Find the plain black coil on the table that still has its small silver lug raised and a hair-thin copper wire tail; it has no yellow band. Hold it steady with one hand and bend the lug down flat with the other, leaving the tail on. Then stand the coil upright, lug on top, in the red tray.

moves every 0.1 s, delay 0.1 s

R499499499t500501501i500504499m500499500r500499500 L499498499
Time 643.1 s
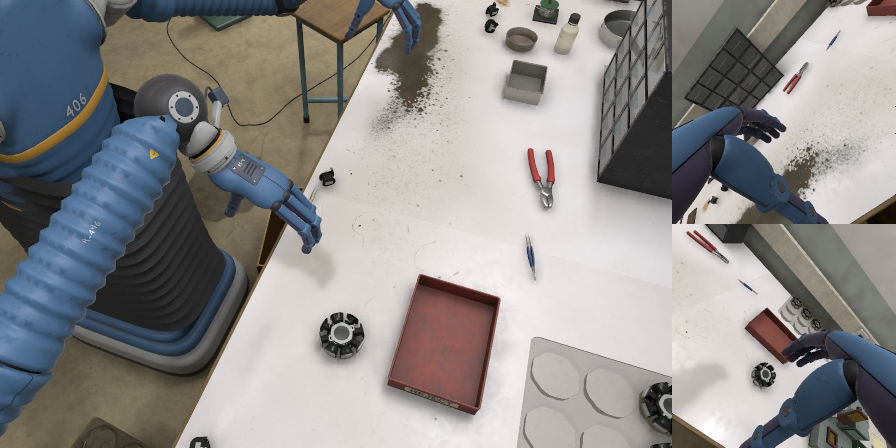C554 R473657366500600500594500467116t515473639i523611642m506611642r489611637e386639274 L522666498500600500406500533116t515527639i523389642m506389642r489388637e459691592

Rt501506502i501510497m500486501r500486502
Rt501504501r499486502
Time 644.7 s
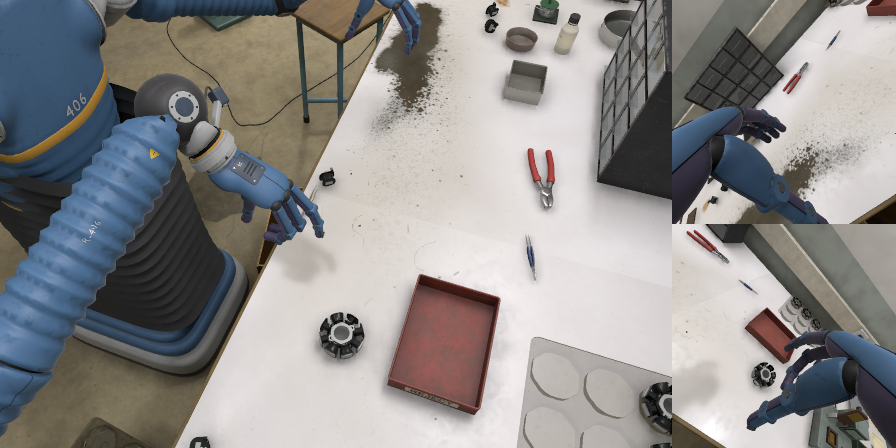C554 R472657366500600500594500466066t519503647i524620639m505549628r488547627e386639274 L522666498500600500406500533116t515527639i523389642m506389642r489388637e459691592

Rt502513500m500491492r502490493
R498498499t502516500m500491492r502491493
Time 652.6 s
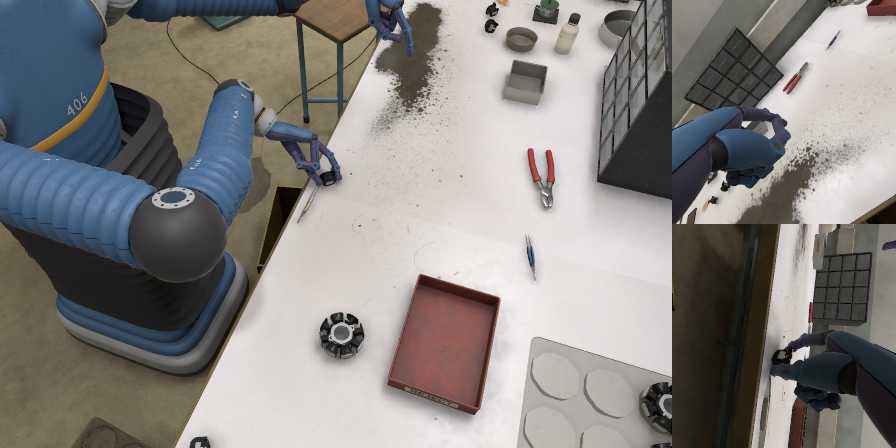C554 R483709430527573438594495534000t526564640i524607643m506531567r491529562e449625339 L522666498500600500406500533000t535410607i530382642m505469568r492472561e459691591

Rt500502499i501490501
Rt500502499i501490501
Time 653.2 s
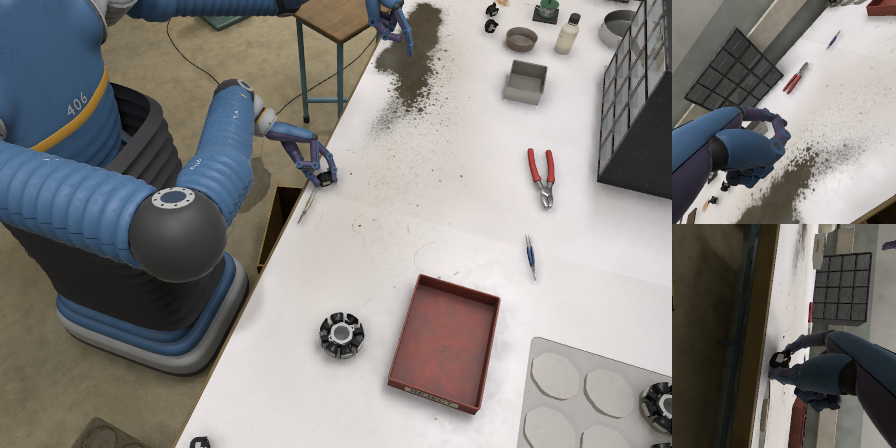C554 R483709430527573438594495534000t526561641i525599644m506531567r491529562e449625339 L522666498500600500406500533000t535410607i530382642m505469568r492472561e459691591

R499493498503500501500
R501488497506501501500t500503499
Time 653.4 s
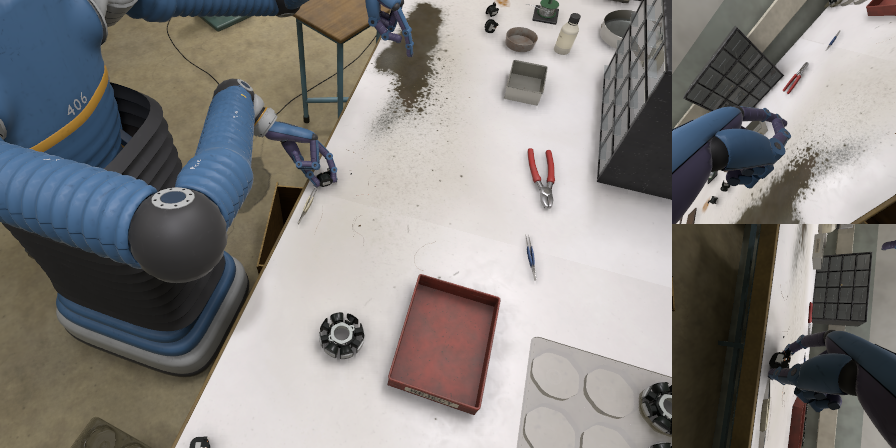C554 R483709430527574438594495534000t525560642i524598645m506531567r491529562e448625338 L522666498500600500406500533000t535410607i530382642m505469568r492472561e459691591

R503482494511502501500
R505480492514503502500e485502470
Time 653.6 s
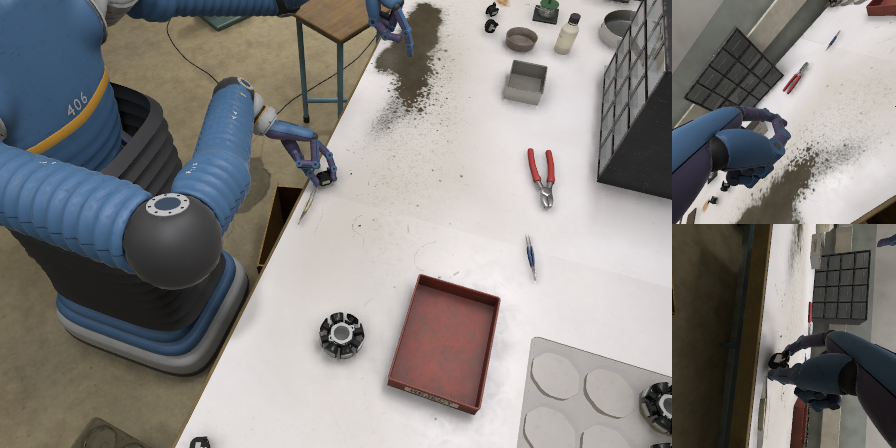C554 R483706430525578442594494533000t525559642i524598645m506531567r491529562e445625333 L522666498500600500406500533000t535410607i530382642m505469568r492472561e459691591

R508483488516503503500e481506464
R511489485518503503500e478514462
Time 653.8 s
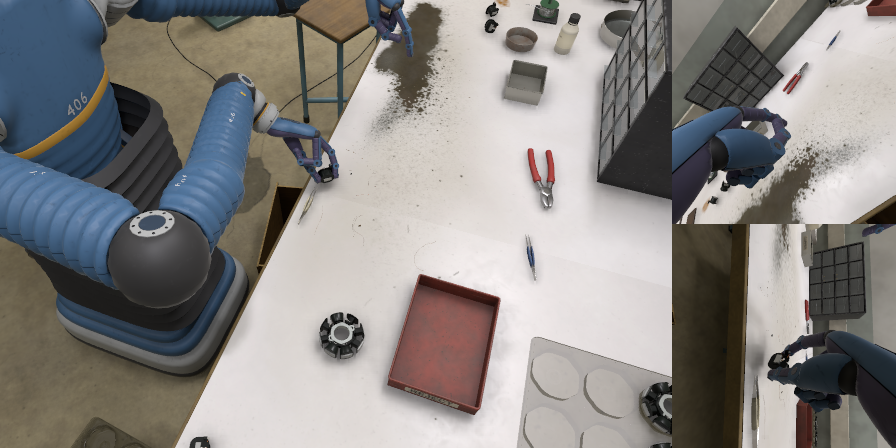C554 R485703428523584451595492530000t525559642i524597645m506531567r491529562e441626325 L522666498500600500406500533000t535410607i530382642m505469568r492472561e459691591

R513495482518503503500e476520461
R515498481518503503500e475522463 L499498498
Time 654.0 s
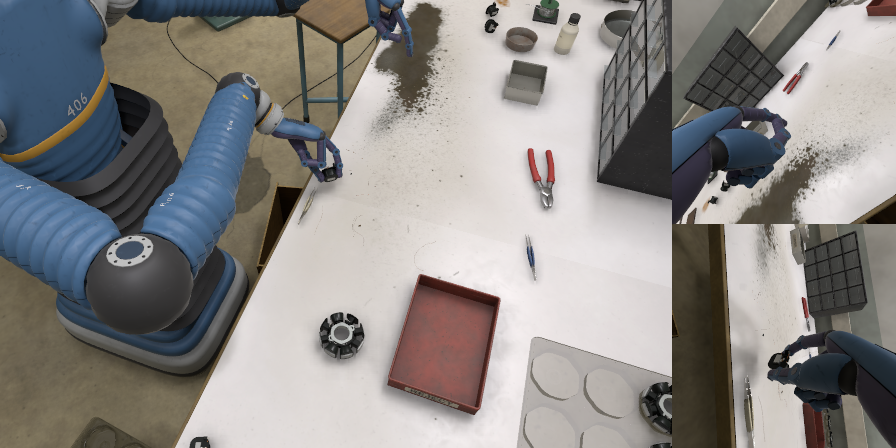C554 R487702425519590462596491527000t525559642i524597645m506531567r491529562e436629317 L522666498500600500406500533000t535410607i530382642m505469568r492472561e459691591

R516499480519504503500e474522464 L498500491499502500500e499494504
R515500480519504503500 L498504481498504500500e502491503
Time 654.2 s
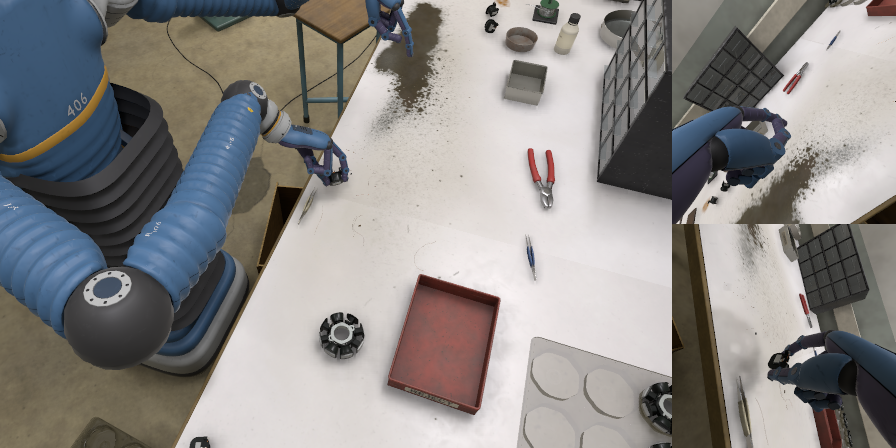C554 R491702422516595474597490523000t525559642i524597645m506531567r491529562e430633309 L522666497500600499406500534000t535410607i530382642m505469568r492472561e459690592

R514499481518503503500 L498508470497506501500e508501490
R515499481518503503500 L498510460496507501500
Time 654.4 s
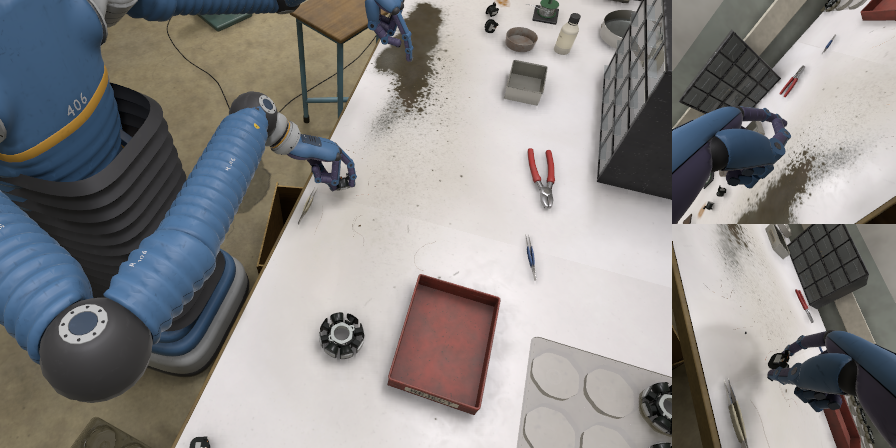C554 R494702419513598487598490519000t525559642i524597645m506531567r491529562e425637302 L522668493499600498407500537000t535410607i530382642m505469568r492472561e461690590

R516500480519504503500 L497513453495509501500
R515500481519504503500 L497514451495509501500
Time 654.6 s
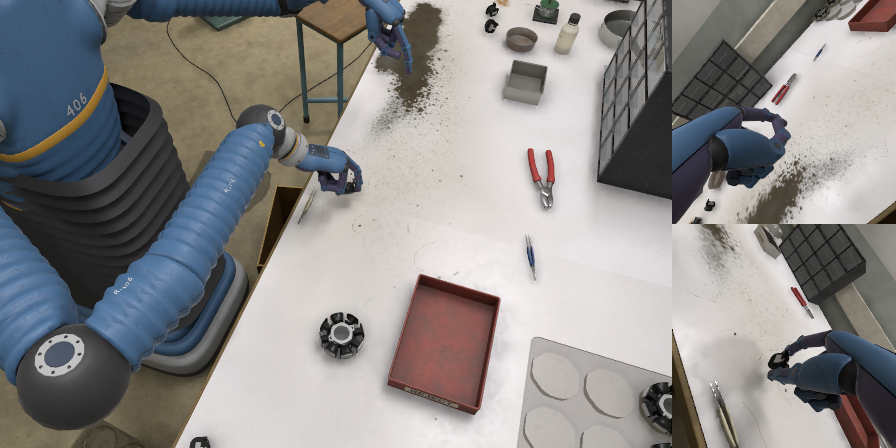C554 R497703415510599499598490515000t525559642i524597645m506531567r491529562e419642296 L521671483498600495410500543000t535410607i530382642m505469568r492472561e464694584

R514499481518504502500 L498513451495509501500
R514500482518503502500 L498513451495510501500
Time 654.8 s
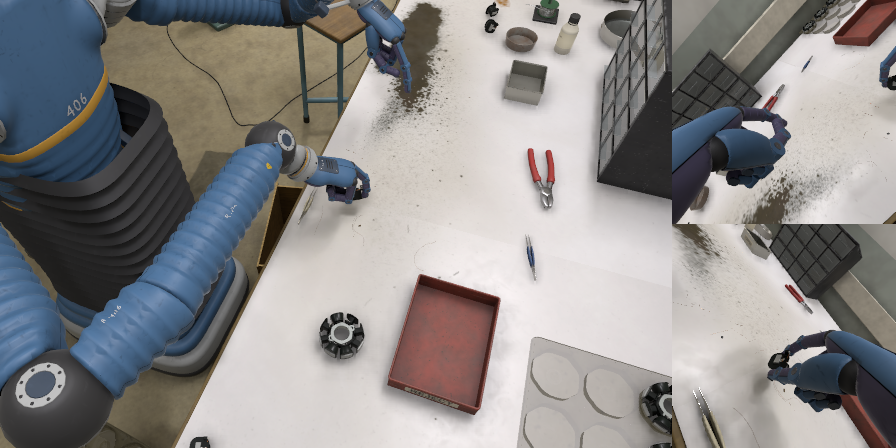C554 R501703412508599513599491511000t525559642i524597645m506531567r491529562e414647292 L521674472497600492413501549000t535410607i530382642m505469568r492472561e467698577

R515500482518503503500e478518484 L497514450495510501500
R515500482519504503500e480516487 L497514450495509501500
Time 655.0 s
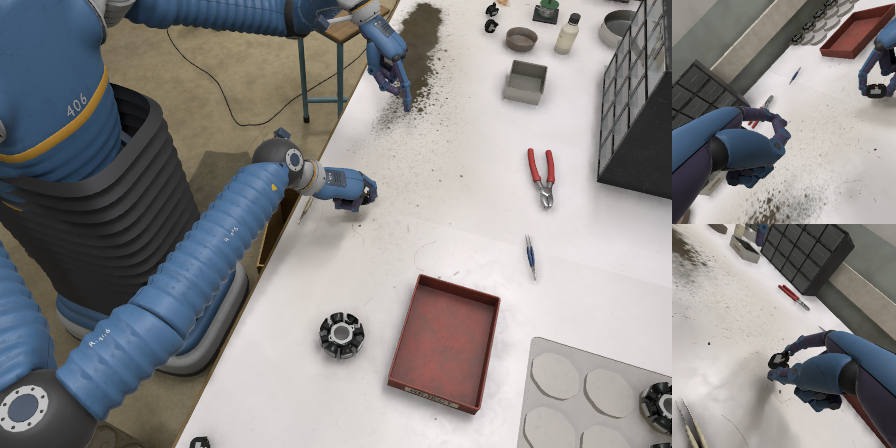C554 R504703409506596525599491507000t525559642i524597645m506531567r491529562e409650288 L520678462495599489417502555000t535410607i530382642m505469568r492472561e470702569

R514500481519504503500 L497513450495509501500
R514501482518503503500 L497514450495510501500
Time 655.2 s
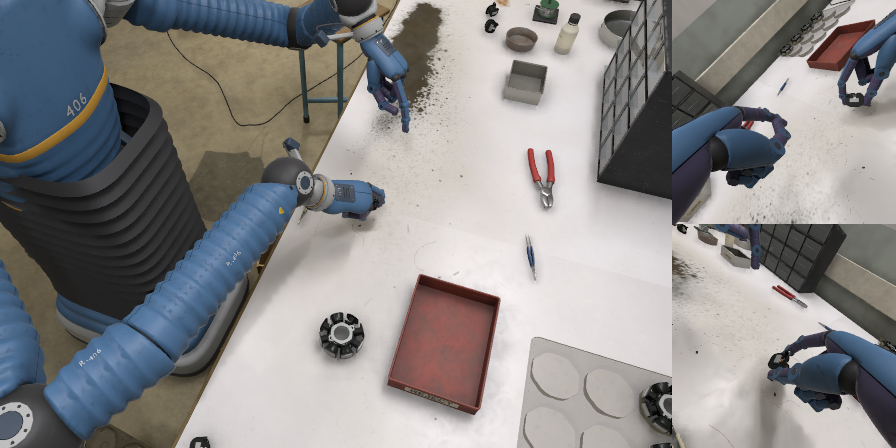C554 R507703406505592538600493503000t525559642i524597645m506531567r491529562e404653286 L520681451493599486420503561000t535410607i530382642m505469568r492472561e472705562

R514501483517503502500 L498514451494510501500
R512503485516504502500 L498515452494509501500
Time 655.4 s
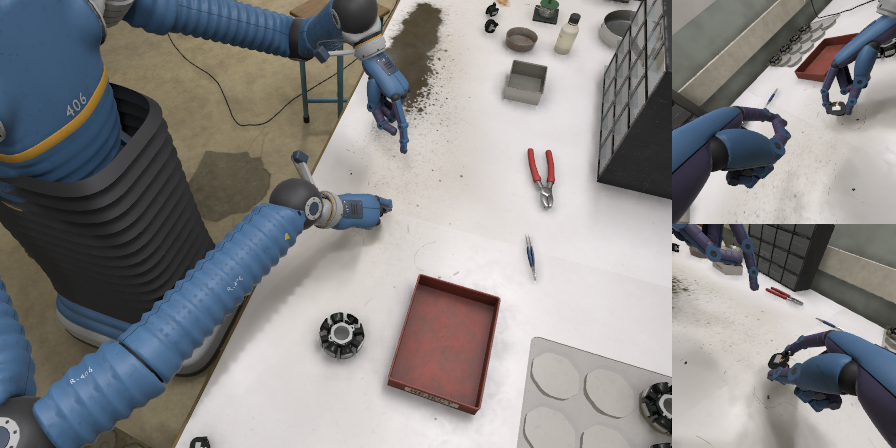C554 R510703403504587550600495501000t525559642i524597645m506531567r491529562e401657284 L520684440491598483425504566000t535410607i530382642m505469568r492472561e473709554

R510507487514503502500 L497517454495508501500
R507512490511502502500 L497519458496507501500
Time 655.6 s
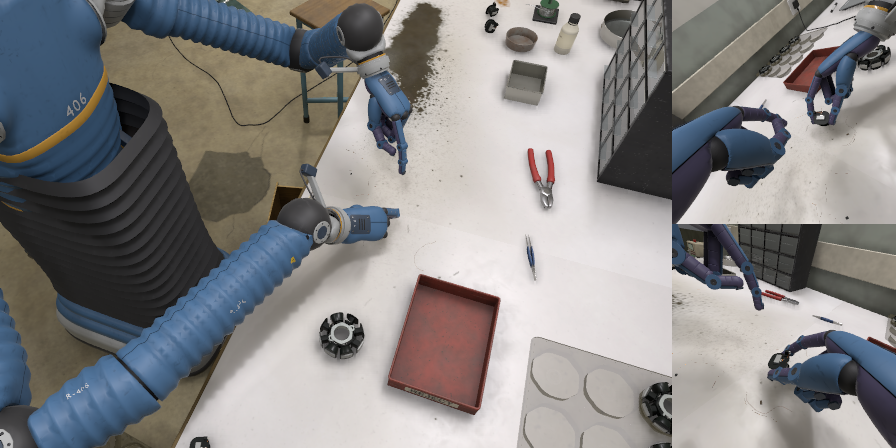C554 R513704400504581559600497497000t525559642i524597645m506531567r491529562e398660283 L519688429488597480430506571000t535410607i530382642m505469568r492472561e474712547

R505514494508502501500 L497521467497505500500
R503513496505502500500e498511501 L497521476498503500500
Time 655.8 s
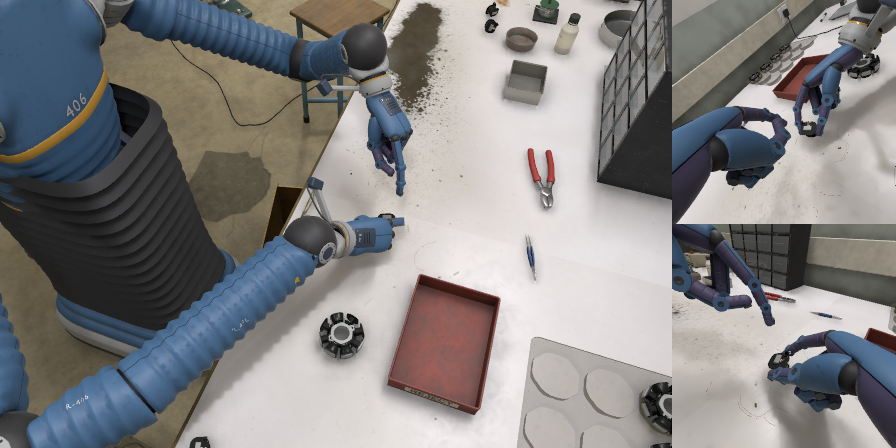C554 R515707398503576565600499496000t525559642i524597645m506531567r491529562e397664283 L519692420486597478433507574000t535410607i530382642m505469568r492472561e473715542

R501510498503501500500 L497516483498502500500
R500507499502501500500 L498511489
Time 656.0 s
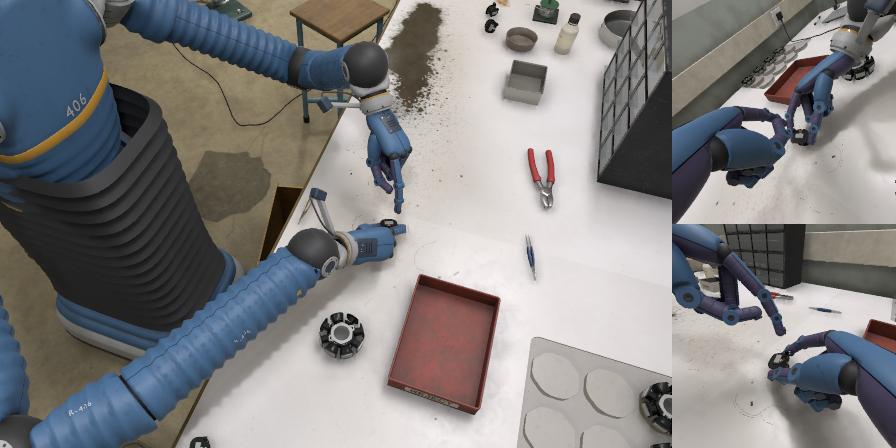C554 R515710398504574567600499495000t525559642i524597645m506531567r491529562e396665282 L518697416486596478435508575000t535410607i530382642m505469568r492472561e472717539

R500504500 L499505495
R500500500501500500500
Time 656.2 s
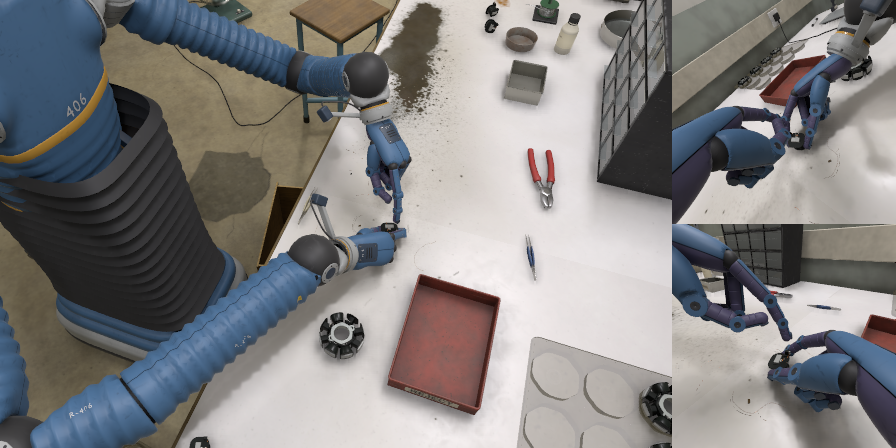C554 R515712398504573568600500494000t525559642i524597645m506531567r491529562e396666283 L518699414486596477435508576000t535410607i530382642m505469568r492472561e472718539

R499498501
hold
